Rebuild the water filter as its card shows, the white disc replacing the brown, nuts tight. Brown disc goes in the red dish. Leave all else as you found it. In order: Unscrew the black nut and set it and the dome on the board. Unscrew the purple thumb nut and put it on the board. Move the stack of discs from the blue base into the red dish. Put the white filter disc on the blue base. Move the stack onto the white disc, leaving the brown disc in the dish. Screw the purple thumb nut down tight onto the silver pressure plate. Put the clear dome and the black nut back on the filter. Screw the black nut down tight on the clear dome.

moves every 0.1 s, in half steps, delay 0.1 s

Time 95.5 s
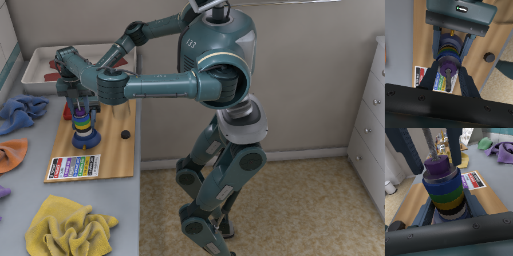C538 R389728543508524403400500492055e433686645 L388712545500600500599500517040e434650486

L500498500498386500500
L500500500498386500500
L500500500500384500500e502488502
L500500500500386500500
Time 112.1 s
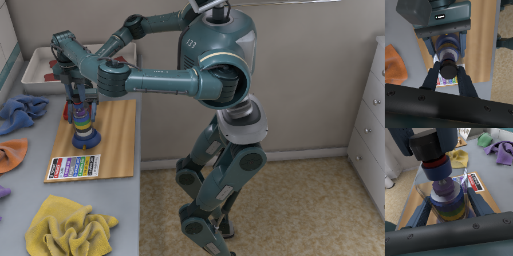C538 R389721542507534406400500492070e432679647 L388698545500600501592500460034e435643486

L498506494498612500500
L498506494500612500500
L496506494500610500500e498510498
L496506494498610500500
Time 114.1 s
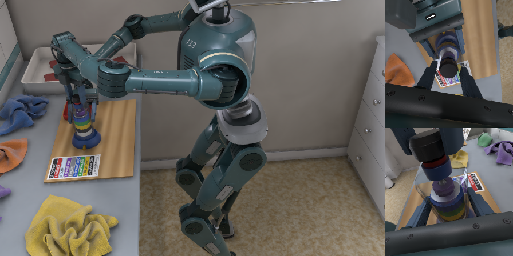C538 R389721542507534406400500492070e432680647 L388699544500600500593500462045e436644486

L498500500500388500500
L500500500500388500500
L500500498500388500500e502488502
L500498500500388500500
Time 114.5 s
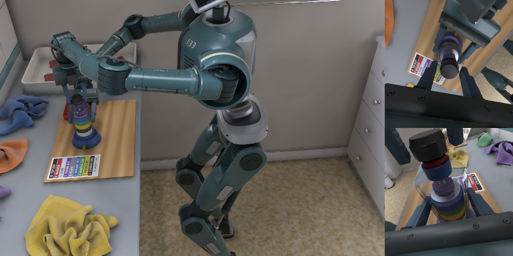C538 R389721542507534406400500492070e432680647 L388699544500600500591500542045e436642486

L500498500500390500500
L500500500500390498500e502486506
L498500500500388500500
L500500500500388500500
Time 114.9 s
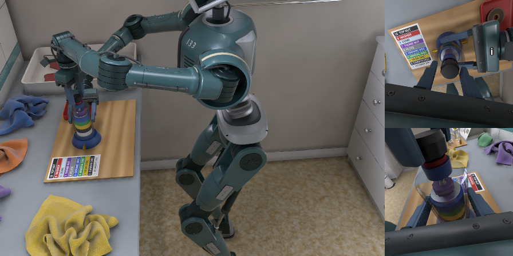C538 R389721542507534406400500492070e432680647 L388698544500600500532500595045e436639487

L500502500500388500500e502488504
L500500500500388500500
L500498500500388500500e504482506
L500500500500388500500
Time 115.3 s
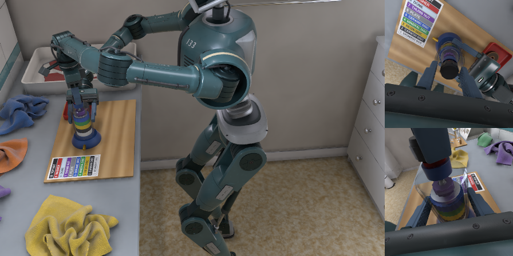C538 R389721542507534406400500492070e432679647 L388698544500600500453500588045e437636488

L498500500498388500500
L500500500500388500500e505482508
L500500500500388500500
L500498498500398500460
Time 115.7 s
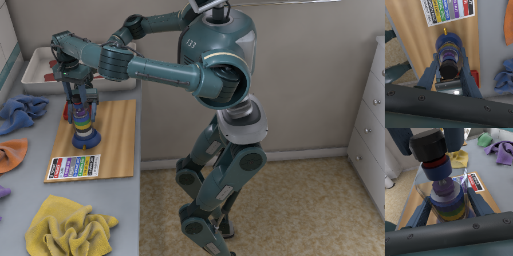C538 R389721542507534406400500492070e432679647 L388698544500600500403500526045e438633489

L498500500500440500460
L500500500500494500461
L498500500500550500500e500502500
L498500500500592500500
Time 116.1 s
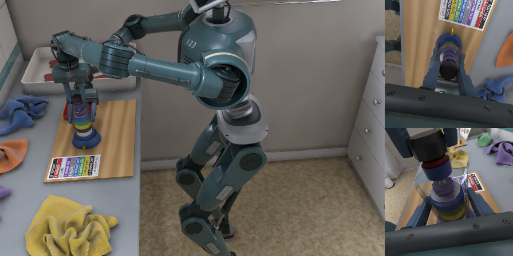C538 R389721542507534406400500492070e432680647 L388698544500600500400500497034e438631490

L500500500500610500500
L500500500500612500500e495516492
L500500500500612500500
L502500500500614498500e496516494
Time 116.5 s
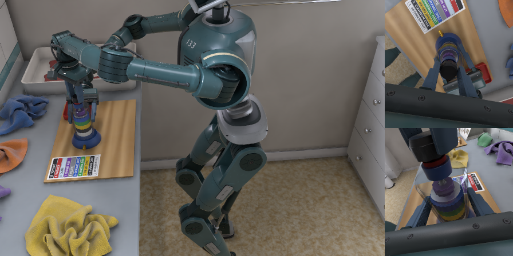C538 R389721542507534406400500492070e432680647 L388698544500600500427500568034e438634489

L502500500502612498500
L502500500502614498500e498512494
L502500500500614498500
L502500498500612500500
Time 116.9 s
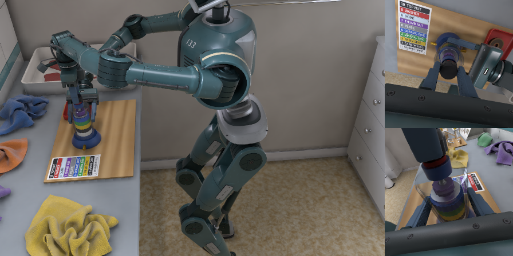C538 R389721542507534406400500492070e432679647 L388698545500600500500500600034e437637488

L504500498500612498500e499510494
L504500498500612498500
L502502496500612498500
L502502496500612498500e498512496
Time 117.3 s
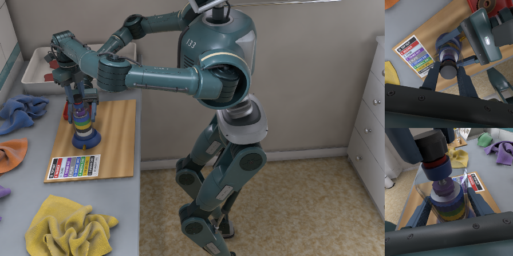C538 R389721542507534406400500492070e432679647 L388698545499600500573500568034e436640487

L502500496500614498500
L502502496500612498500
L499500494500612498500e500508496
L499500494500612498500
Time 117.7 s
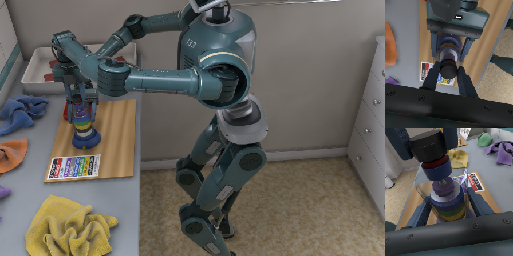C538 R389721542507534406400500492070e432679647 L388698545499600500600501493034e436643486

L499502494500612498500
L500502496500612498500e498510500
L498502496498612500500
L498500496498612500500e500504500
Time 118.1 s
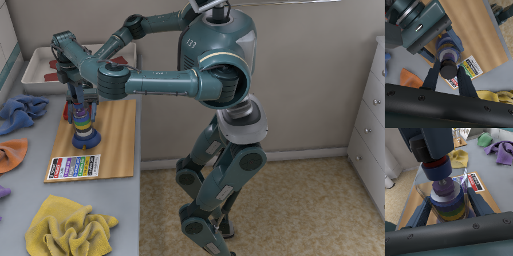C538 R389721542507534406400500492070e432679647 L389698545500600501563501422034e435645486

L496500496500612500500
L496500496500614500500
L496502498500612500500e498504502
L496502498500604500500
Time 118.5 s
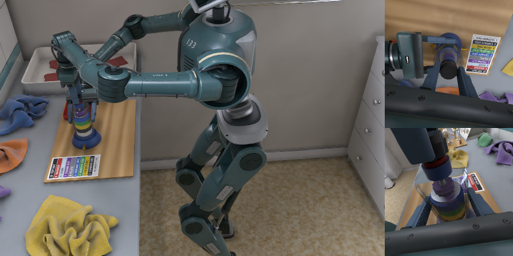C538 R389721542507534406400500492070e432680647 L389698544500600500486500401034e435647485

L496500498500566500500
L496500500500526500500
hold
hold
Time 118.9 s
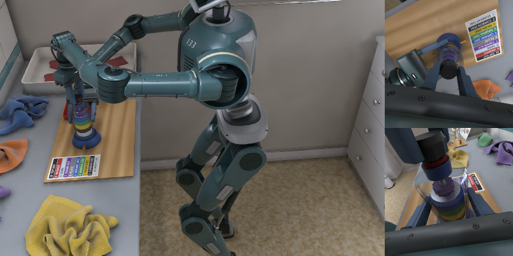C538 R389721542507534406400500492070e432679647 L389698544501600500448500415034e435647486

L496500500500452502511
L496500500498406502500e502494500
L498502500498386500500
L500502500500386500500e502490500
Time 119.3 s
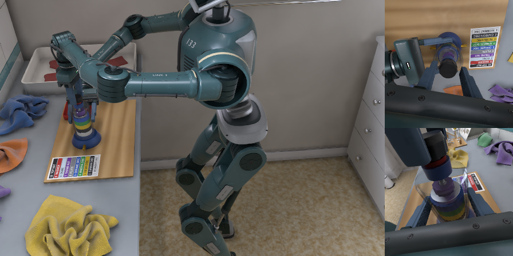C538 R389721542507534406400500492070e432679647 L388698544500600500488500401045e435647486

L500502500500386500500
L500500500500386500500e502486502
L500500500500386500500
L500500500498386500500
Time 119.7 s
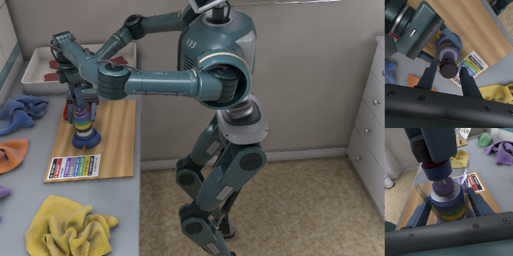C538 R389721542507534406400500492070e432680647 L388699544500600500565500424045e435645486

L500500500498386500500e502490502
L500500500500386500500
L500500500500386500500e504486500
L498500498500386500500
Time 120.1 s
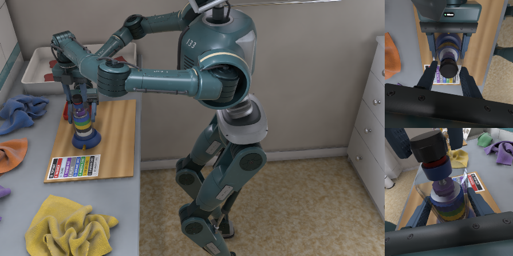C538 R389721542507534406400500492070e432680647 L388699544500600500600500497045e436643486

L498500500500386500500
L500500500500386500500e502488502
L500500500498386500500
L500500500500386500500
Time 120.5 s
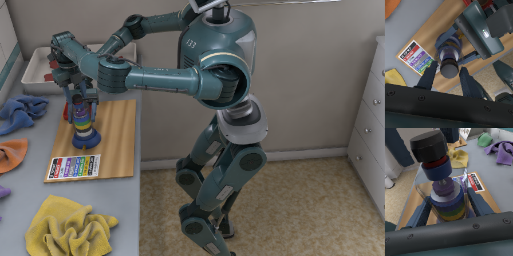C538 R389721542507534406400500492070e432680647 L388698544500600500570500572045e436641486

L500502498500386500500e504486502
L500500498500386500500
L498498502500386500500
L498500500500386500500e502484506
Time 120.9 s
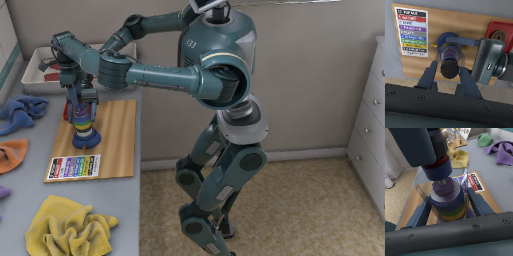C538 R389721542507534406400500492070e432680647 L388699544500600500494500600045e437638487

L500500500500386500500
L500500500500388500500
L500502500500388500500e505484508
L500500500498386500500
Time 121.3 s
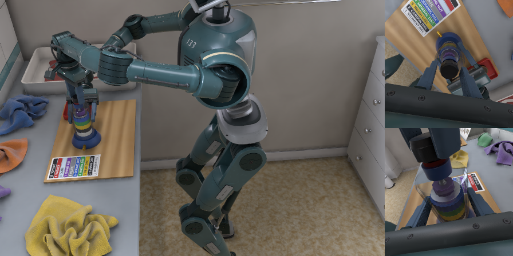C538 R389721542507534406400500492070e432679647 L388699544500600500423500563045e437635488

L500500500498386500500
L498500498500394500460e504484506
L498500500500438500460
L500500500500494500460
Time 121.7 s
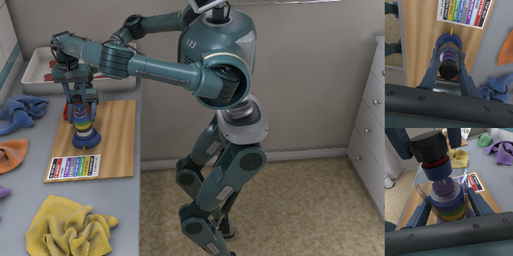C538 R389721542507534406400500492070e432680647 L388699544500600500400500491036e438632490

L498500500500552500500
L498500500502590500500
L500500502502608500500e497514492
L500500502500612500500
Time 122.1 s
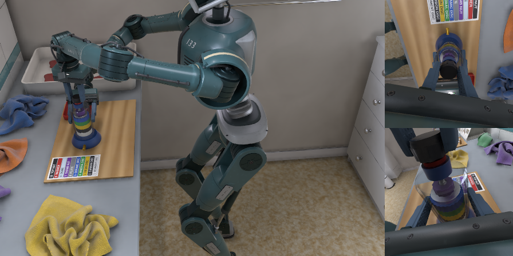C538 R389721542507534406400500492070e432680647 L388699544500600500406500533034e438633489

L500500502500614500500
L502500500502614500500e495514492
L502500500502612498500
L502500500500612498500
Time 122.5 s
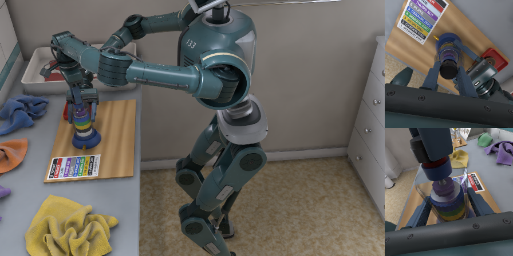C538 R389721542508534406400500492070e432680647 L388699544500600500460500592034e437636488

L502500500500612500500e498512494
L502500498500614500500
L502500498500614498500
L502500498500614498500e498510498
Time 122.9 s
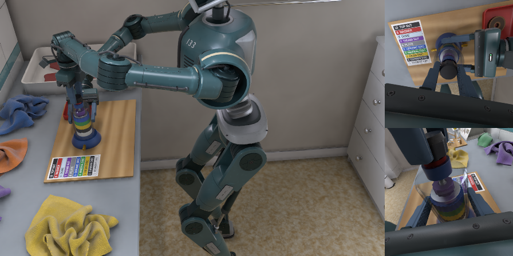C538 R389721542508534406400500492070e432679647 L388699545499600500540500592034e436639487

L502500496500612498500
L502500496500612498500
L502500496500612498500e498512496
L502500496500612498500
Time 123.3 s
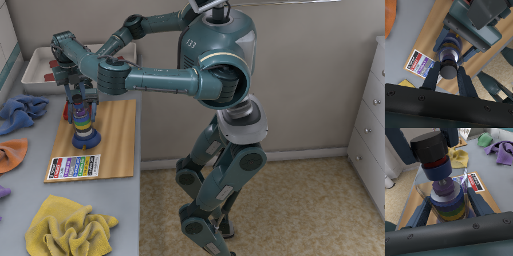C538 R389721542508534406400500492070e432679647 L388699545499600500594501533034e436642487

L500500496500612498500e500510496
L499500494500612498500
L499500494500612498500e500504498
L498500496500612498500
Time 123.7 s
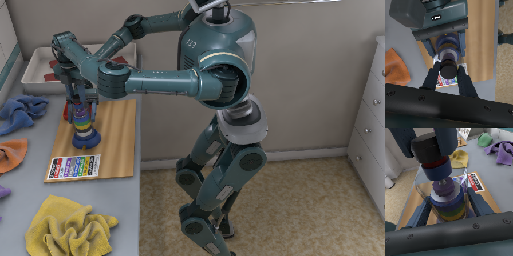C538 R389721542508534406400500492070e432680647 L388699545499600501589501454034e435644486

L498500496498612500500
L498500496498612500500e498510500
L498500496500612500500
L496500496500612500500e498502502
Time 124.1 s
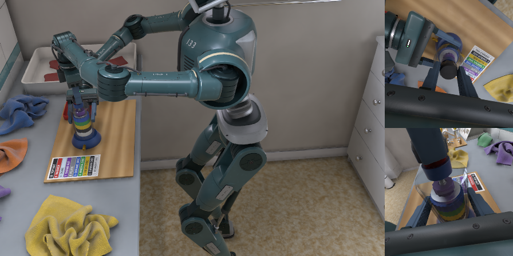C538 R389721542507534406400500492070e432680647 L389699545500600501527501404034e435646485

L496500498500612500500
L496500498500604500500
L496500500500568500500
hold
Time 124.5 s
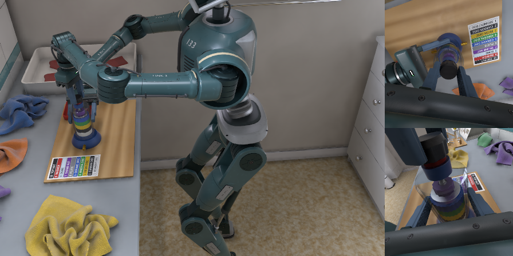C538 R389721542507534406400500492070e432680647 L389699544501600500453500412034e435648485

L496500500500504502500
hold
hold
L496500500500454502511e500490502
